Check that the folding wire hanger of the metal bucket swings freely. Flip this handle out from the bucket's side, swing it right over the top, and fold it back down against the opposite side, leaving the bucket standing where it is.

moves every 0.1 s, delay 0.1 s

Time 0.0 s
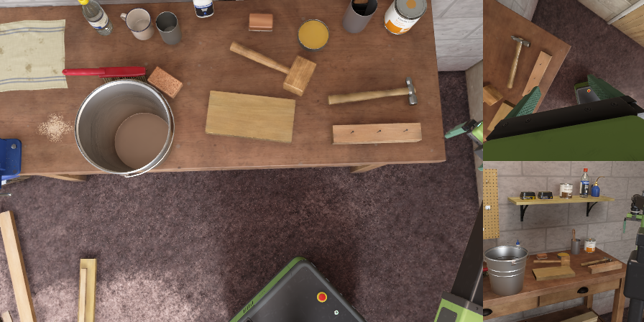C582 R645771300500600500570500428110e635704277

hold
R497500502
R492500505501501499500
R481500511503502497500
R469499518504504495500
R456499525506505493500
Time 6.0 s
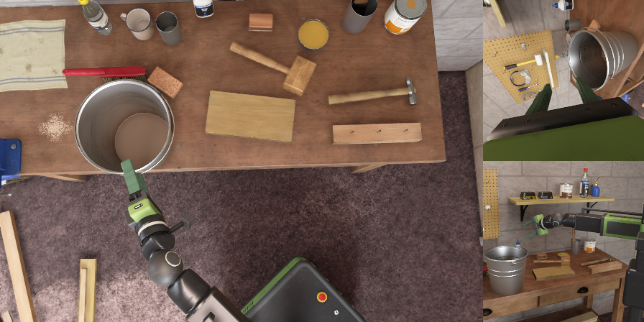C582 R428745282459544580517590460057e474717212

R500534500e499530501
R500533500e500530501
R500533500e500530500
R500532500e500530500
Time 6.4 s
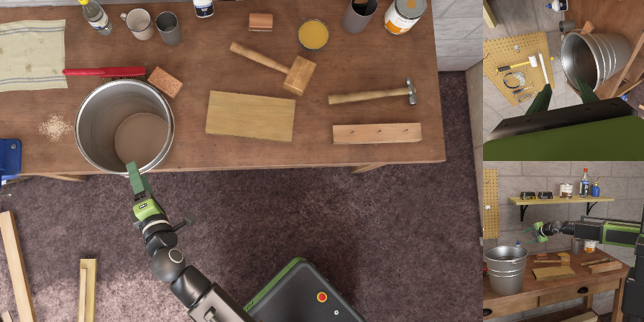C582 R428756282459544580517590459057e474727212

R500532500e500530500
R500533500e500530500
R500532500e500530500
R501533500e500530501
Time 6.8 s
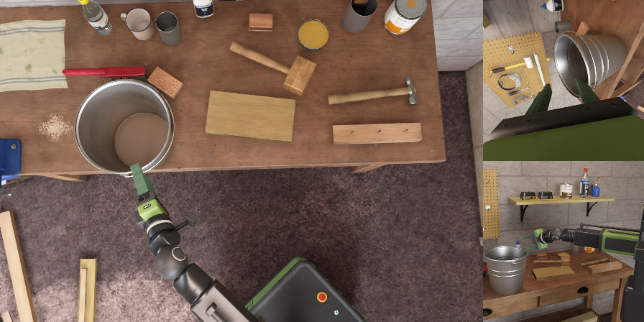C582 R428766282459544580517590459057e474737212

R501533500e500530500
R501532500e500530500
R500533501e499530501
R500532501e499530501
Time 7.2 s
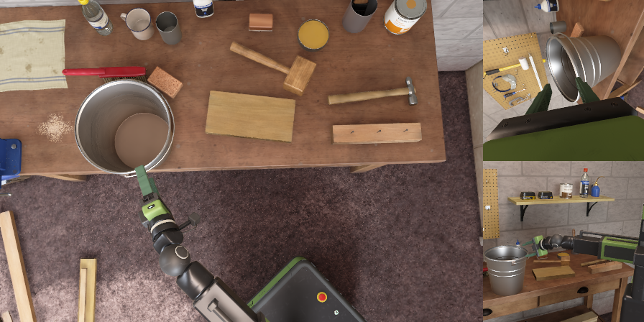C582 R428776282459544580517590459057e474747212

R500531500e500530500
R500528500e500530499
R500523500e501526498
R500516500e500518499
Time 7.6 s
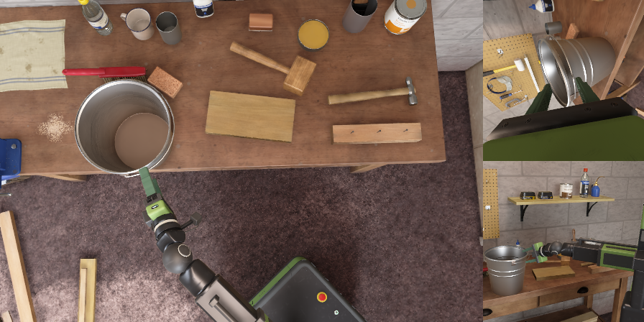C582 R428785283459543580517590460057e474757212

hold
hold
hold
hold
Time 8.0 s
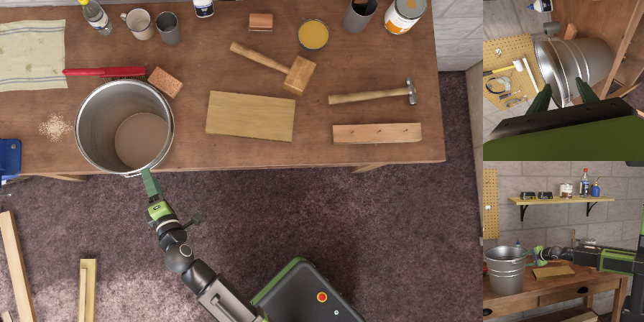C582 R428788283459543581517590461057e474760212

R499501503
R498501505499499500500
R496503510
R494504514498498499500
R493504516
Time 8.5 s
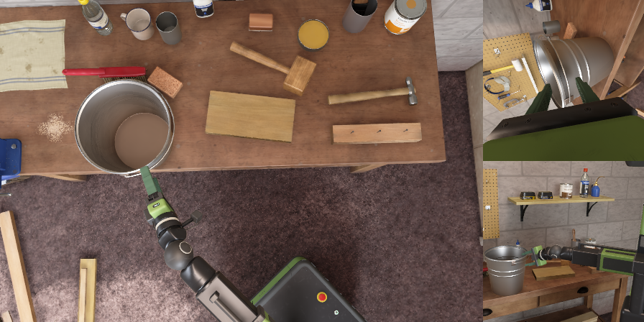C582 R427789285458544580517590460057e473760215

R493503516499498499500
R494498513500498501500
R495493509503498501500
R496488504507496499500
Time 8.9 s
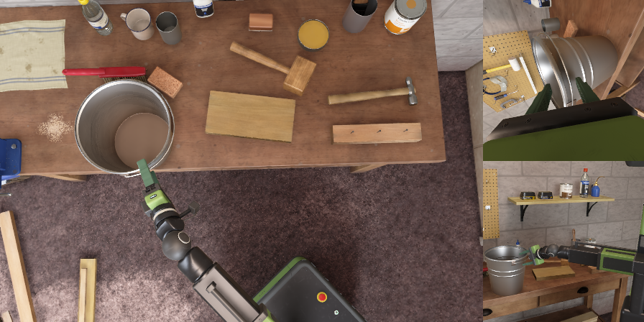C582 R425789289456544579518590460057e472760219

R497485500511495495500
R497484497513493491500
R496484495515492488500
R494484495516491485500
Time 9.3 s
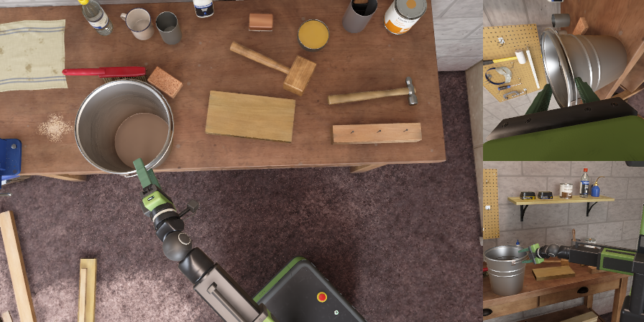C582 R424784289454537581528592474057e473760218

R493485495516491484500
R492486495516491484500
R491487496516492484500
R491488496515492483500
